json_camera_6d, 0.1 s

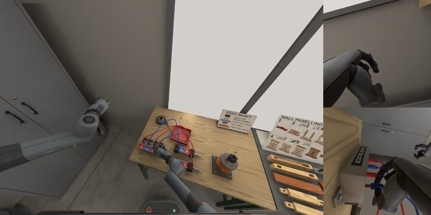R -19 282 814, -6 -39 92, -95 -27 -18, 1, tips 15 33 107, 25 56 109, 6 45 63, -14 43 56. L -380 -16 650, -69 -17 71, -59 69 -41, 14, tips 18 -25 108, 26 -68 109, 6 -44 75, -13 -40 67. Base. Camera 853, 0 -70 -71
{"right": {"position": [-0.019, 0.282, 0.814], "rotation": [-0.317, 0.881, 0.351, -0.946, -0.269, -0.180], "gripper": 0.001, "thumb": [0.015, 0.033, 0.107], "index": [0.025, 0.056, 0.109], "middle": [0.006, 0.045, 0.063], "ring": [-0.014, 0.043, 0.056]}, "left": {"position": [-0.380, -0.016, 0.650], "rotation": [0.418, 0.704, 0.575, -0.594, 0.690, -0.413], "gripper": 0.014, "thumb": [0.018, -0.025, 0.108], "index": [0.026, -0.068, 0.109], "middle": [0.006, -0.044, 0.075], "ring": [-0.013, -0.040, 0.067]}, "base": [0.000, 0.000, 0.000]}

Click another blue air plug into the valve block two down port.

{"right": {"position": [-0.015, 0.289, 0.817], "rotation": [-0.312, 0.885, 0.346, -0.948, -0.267, -0.173], "gripper": 0.000, "thumb": [0.019, 0.046, 0.100], "index": [0.024, 0.042, 0.100], "middle": [0.006, 0.045, 0.063], "ring": [-0.013, 0.043, 0.056]}, "left": {"position": [-0.380, -0.016, 0.651], "rotation": [0.417, 0.704, 0.574, -0.594, 0.690, -0.414], "gripper": 0.014, "thumb": [0.018, -0.025, 0.108], "index": [0.026, -0.068, 0.109], "middle": [0.006, -0.044, 0.075], "ring": [-0.013, -0.041, 0.066]}, "base": [0.000, 0.000, 0.000]}
